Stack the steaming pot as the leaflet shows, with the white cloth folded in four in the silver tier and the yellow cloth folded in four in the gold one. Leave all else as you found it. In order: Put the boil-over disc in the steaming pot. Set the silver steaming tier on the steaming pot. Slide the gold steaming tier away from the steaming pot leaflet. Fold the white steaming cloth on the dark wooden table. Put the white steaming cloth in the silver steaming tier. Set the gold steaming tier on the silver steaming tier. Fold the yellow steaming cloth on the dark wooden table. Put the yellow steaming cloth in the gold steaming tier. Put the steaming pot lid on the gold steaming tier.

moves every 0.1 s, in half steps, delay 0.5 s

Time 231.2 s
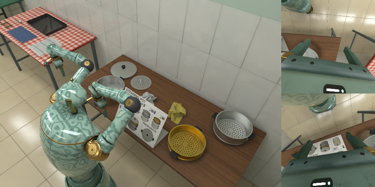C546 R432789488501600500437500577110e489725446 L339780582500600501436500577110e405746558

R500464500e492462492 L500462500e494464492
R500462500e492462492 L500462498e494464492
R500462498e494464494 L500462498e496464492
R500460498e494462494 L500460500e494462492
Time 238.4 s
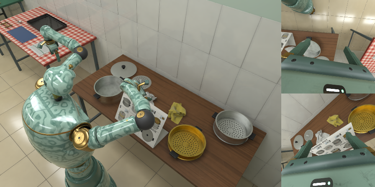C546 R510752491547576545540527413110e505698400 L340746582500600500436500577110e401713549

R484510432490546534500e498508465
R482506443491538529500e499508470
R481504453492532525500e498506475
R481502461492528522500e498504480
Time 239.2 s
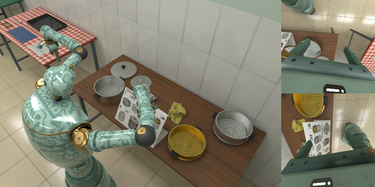C546 R510761455515599507452513413110e505701380 L340746582500600500436500577110e401713549

R498500496
hold
hold
hold
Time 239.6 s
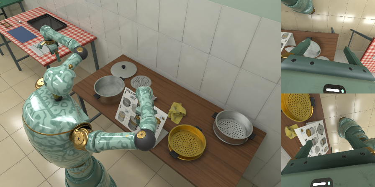C546 R506761448502600501436502423110e505703376 L340746582500600500436500577110e401713549

hold
L496498499500502503500
L490496500501504506500
L483492499502508507500e500510503
L478490498504510511500e496518507
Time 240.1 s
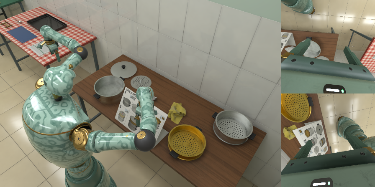C546 R506761447500600500435500424110e505703376 L340746582500600500436500577110e401713549

L473488498503512515500e495526509
L470482499502516520500e495528509
L466476498501520521500e496526507
L461472497500524526500e491532511
L461468497499528530500e491540511
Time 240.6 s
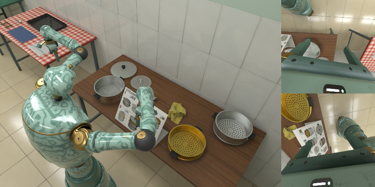C546 R506761447500600500435500424110e505703376 L338745582497600501439497579110e401714550

L463462495498530534500e488544511
L463454495494532539500e485546511
L467446496488536542500e484546510
L474438494485540547500e482550509
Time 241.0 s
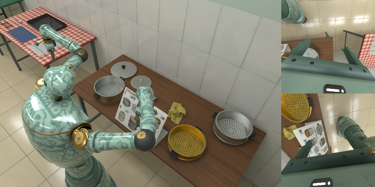C546 R506761447500600500435500424110e505703376 L332742582485599503448489585110e400719552

L481432495481542552500e481556508
L493426496473542558500e476558507
L507422501465542562500e469562506
L522422502459542565500e466564503
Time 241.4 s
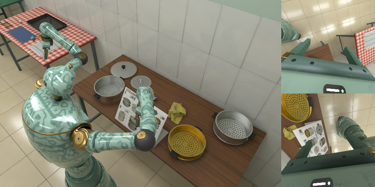C546 R506761447500600500435500424110e505703376 L323732581459591508476481595110e397728554

L537422505453540570500e464566499
L558426509445538576500e459568497
L579434511438534581500e455568494
L599446515430530588500e450568492
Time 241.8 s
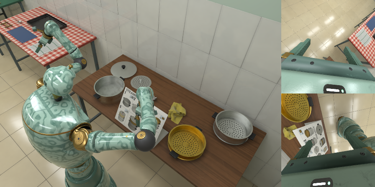C546 R506761447500600500435500424110e505703376 L319717580430570512513495599110e393740556

L617464516425524591500e445564488
L634486517423516597500e440562484
L648514516422508604500e436560481
L662534501426494615500e427554479
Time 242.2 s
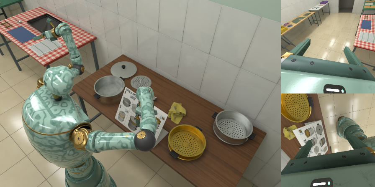C546 R506761447500600500435500424110e505703376 L328700581407531519532543584110e385754556

L667522451461466623500e422536485
L676508384515444629500e423516493
L697532346552442631500e422502500
L697556387560460622500e433484509
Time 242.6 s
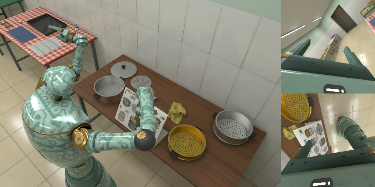C546 R506761447500600500435500424110e505703376 L354692585409478534493591540110e374768553

L668548475540484603500e453466519
L644524533514500584500e481460523
L637512538498508571500e505466522
L641518523489514566500
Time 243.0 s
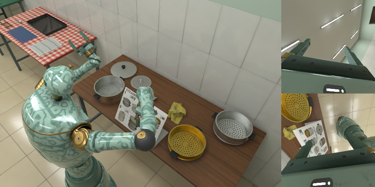C546 R506761447500600500435500424110e505703376 L392697573448419528416554501110e358777550

L641528515485516565500
L633540511482516568500
L623552508480516569500
L610564505480516569500
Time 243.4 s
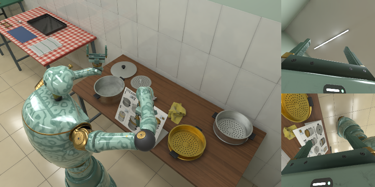C546 R506761448500600500435500424110e505703376 L430707563521402497403480491110e349772553

L595572501480514569500
L581580497480514569500
L565584494478512567500
L546586494479510566500
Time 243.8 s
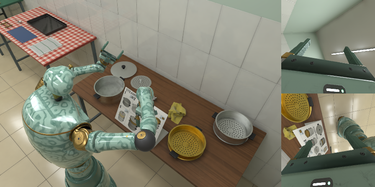C546 R506761447500600500435500424110e505703376 L461714567565424501424435504110e354765557

L528586492482508566500e518456512
L509584495482506566500e516466508
L495580491483504564500
L482574493488502562500
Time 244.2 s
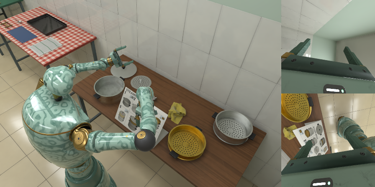C546 R506761447500600500435500424110e505703376 L483731568594466500467408522110e359758560

L470568496490502559500
L459560497490502556500
L452550499492500553500
L445542501495498553500
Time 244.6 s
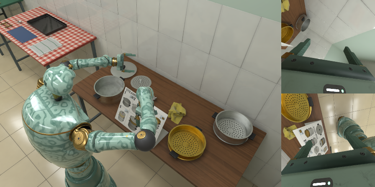C546 R506761447500600500435500424110e505703376 L489751566599515496515408537110e364750562

L441534503498498550500
L438524506499498546500
L438516509500498544500
L440510510503498541500
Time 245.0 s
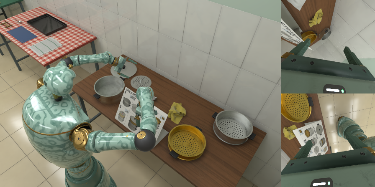C546 R506761447500600500435500424110e505703376 L483767565583556492553428544110e366743564

L441506511504498537500
L443500513503498534500
L446496512503498531500
L450494513503498528500
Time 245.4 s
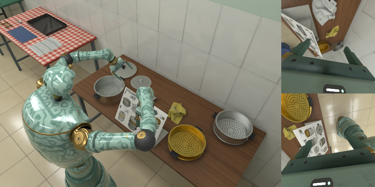C546 R506761447500600500435500424110e505703376 L470774566557582491575453547110e368736564

L456490513505500525500
L461488512505500522500
L465490510505500519500
L470490509504500517500
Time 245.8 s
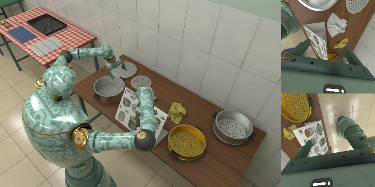C546 R506761447500600500435500424110e505703376 L457776569531595494584475548110e368730565

L475490508503500513500
L481492508502500510500
L485494506502500507500
L490496502501498506500
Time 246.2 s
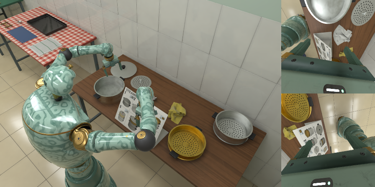C546 R506761447500600500435500424110e505703376 L447774572513599497587490549110e369725564

hold
L500498500502500501500
hold
hold
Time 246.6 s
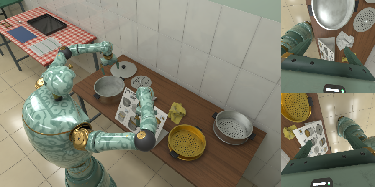C546 R506761447500600500435500424110e505703376 L441772574503600499587498549110e369722564

hold
B501500499
B503500498
B506501497
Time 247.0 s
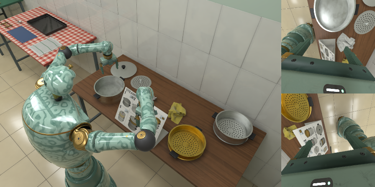C546 R506761447500600500435500424110e505703376 L440772575500600500587500550110e369722564

L500500500 B508501495
B511501493
B513501492
B515501491
B517501490
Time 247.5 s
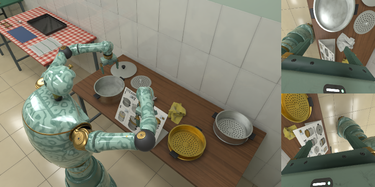C546 R506761447500600500435500424110e505703376 L441772575500600500587500549110e370722564

B519501489
B521502487
B523502486
B524502486
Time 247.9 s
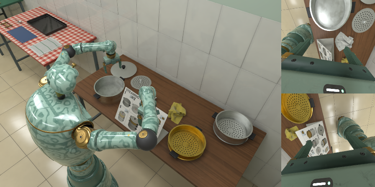C546 R510761448500600500434500425110e507703377 L447772577500600500588500547110e376722568

B525502485
B526502484
B527502484
B527502484
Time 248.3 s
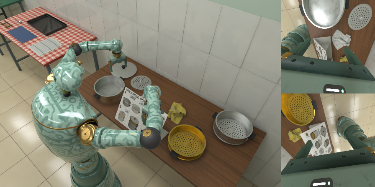C546 R516761450500600500431500427110e511703378 L458772580500600500590500544110e387722574

B527502484
B527502484
R498498499 B527502483
B526502484
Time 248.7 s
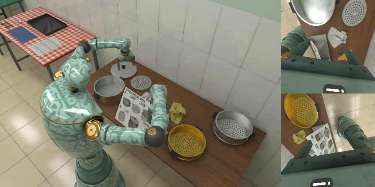C546 R525761451500600500428500431110e517703380 L473772585500600500592500540110e401722582

B526502485
B524501485
B523501485
B522502487
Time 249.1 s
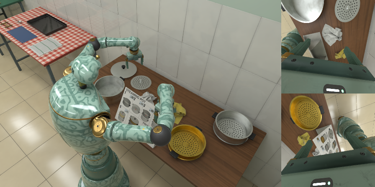C546 R535761453500600500424500434110e523703382 L489772589500600500594500535110e418722589

B521502488
B519502489
B516501490
B514501491
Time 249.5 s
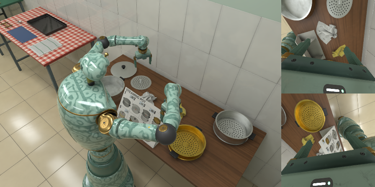C546 R543761454500600500422500438110e529703383 L503772591500600500595500531110e434722595

B512501493
B509501495
B507500496
B505500497
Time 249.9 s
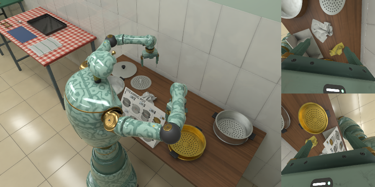C546 R552761454500600500419500441110e533703384 L518772593500600500596500527110e447722600

hold
hold
hold
E505501
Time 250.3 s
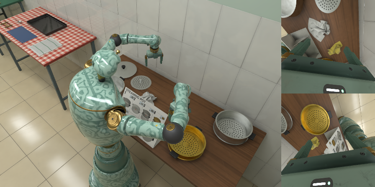C546 R556761454500600500418500443110e536703385 L526772594500600500597500525110e454722602

E523503
E553507
E587511
E615515
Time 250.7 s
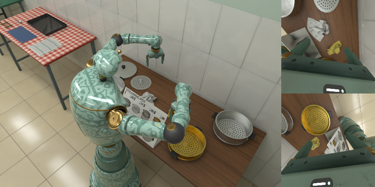C546 R557761454500600500417500444110e537703385 L527772594500600500597500524110e456722602

E633518
E639519
E631517
E609514
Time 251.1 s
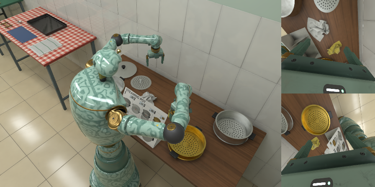C546 R557761454500600500417500444110e537703385 L527772594500600500597500524110e456722603

E578510
hold
hold
hold
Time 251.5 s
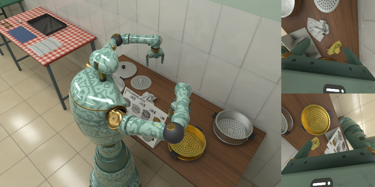C546 R557761454500600500417500444110e537703385 L527772594500600500597500524110e456722603

hold
hold
hold
hold
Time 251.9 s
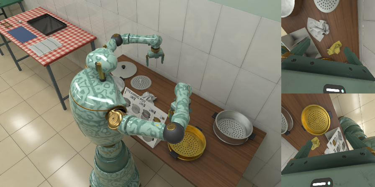C546 R557761454500600500417500444110e537703385 L527772594500600500597500524110e456722603

L495510507502502500494
L488526515502506500487
L481546526504512500500
L474562537506516499494
L470572541508516499500
L466576546510518499493
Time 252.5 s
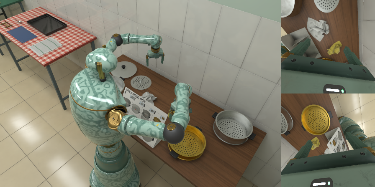C546 R557761454500600500417500444110e537703385 L527772594500600500597500524110e456722602

L466576546508518499500
L466576546508518499494
L468576545510518499500
L468576543508518497493
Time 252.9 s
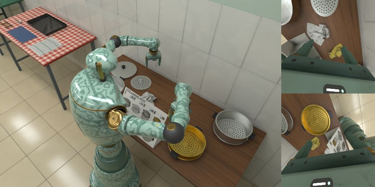C546 R557761454500600500417500444110e537703385 L523781599500600503599499516091e452727605

L466576546508518497500
L468574545510518499494
L468576543510518499500
L468576543508518499493e480522498
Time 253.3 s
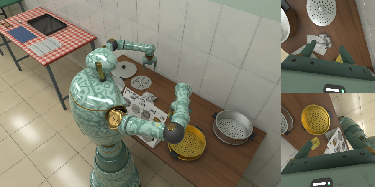C546 R557761454500600500417500444110e537703385 L516799609501600509600499502078e444736607

L468576543508520499500e486520497
L468576543508518499497
L470572541508516497500
L472566539508516497500
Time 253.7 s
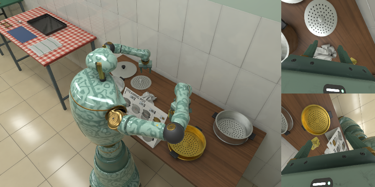C546 R557761454500600500417500444110e537703385 L509816619504599515599498488065e438743608

L479548530506512499500
L488530517504508500500
L495514507
hold
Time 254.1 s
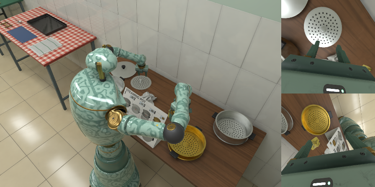C546 R557761454500600500417500444110e537703385 L502833629506598520596499473055e435749607

L500498500502500500500
hold
hold
L498510504
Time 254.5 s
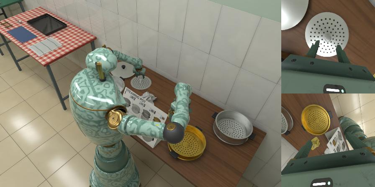C546 R557761454500600500417500444110e537703385 L498845636509597523593500464055e434754605

L499524510
L500538516
L500548518
L500546516
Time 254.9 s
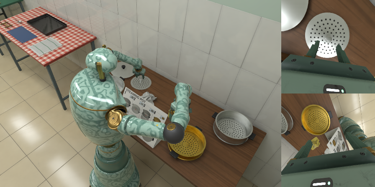C546 R557761454500600500417500444110e537703385 L497845636509597524593500464055e434754605

L501538512
L501526508
L500516504
hold
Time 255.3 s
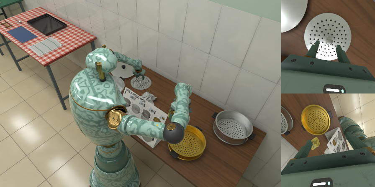C546 R557761454500600500417500444110e537703385 L497850638509597524593500464055e436757604

hold
hold
L500500500500500500460
L500500500500500500460
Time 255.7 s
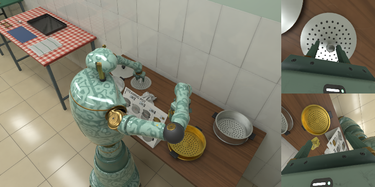C546 R557761454500600500417500444110e537703385 L498859641509597524593500464055e442763600

L500498500500500500460
hold
hold
hold
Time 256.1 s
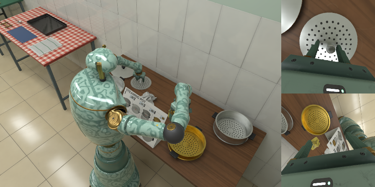C546 R557761454500600500417500444110e537703385 L498860641509597524593500464055e442764600

hold
hold
hold
hold
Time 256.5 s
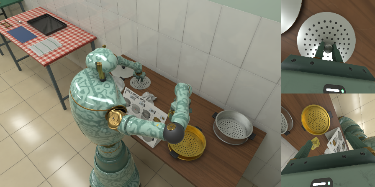C546 R557761454500600500417500444110e537703385 L498860642509597524593500464025e442764599

hold
L500486500
L500472500
L498452498
L498432496
L491418495e459446528
L485410493e453442527
L479406490
L474406487
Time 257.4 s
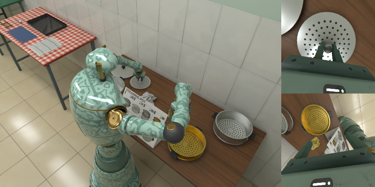C546 R557761454500600500417500444110e537703385 L498858642509597524593500464025e441762601

L464418480
L453436473
L436460464
L421482458
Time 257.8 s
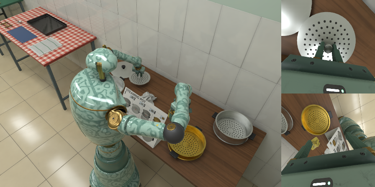C546 R557761454500600500417500444110e537703385 L496841641509597524593500464025e432752606

L413494455
L411498453
L411498451
L411498451
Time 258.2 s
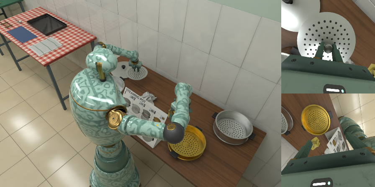C546 R557761454500600500417500444110e537703385 L488824636509596525593500464025e418742609

L410500449
L411500451
L411498453e438464464
L413498453e440468460
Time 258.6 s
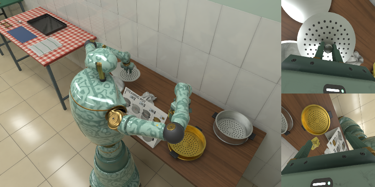C546 R557761454500600500417500444110e537703385 L470822626510596525593500464025e401735607

L417498452
L421498456
L440498468
L462498480
